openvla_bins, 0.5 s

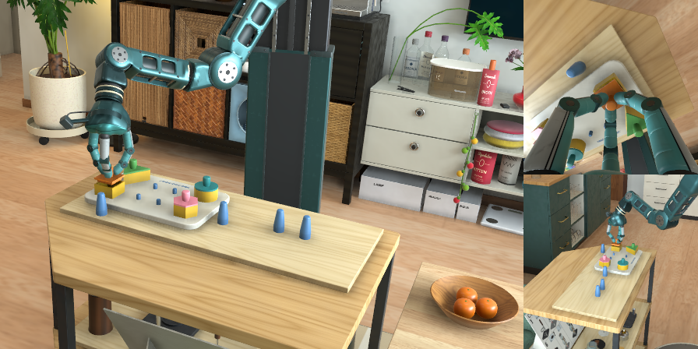R -341 -11 1457, -7 93 37, -1 -37 93, 11, tips 0 -13 152, 13 7 152, -12 7 151. Base. Camera 647, 7 -92 -38

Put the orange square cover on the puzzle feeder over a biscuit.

128 136 131 128 130 129 11 129 128 128 128 128 128 128 128 128 128 128 128
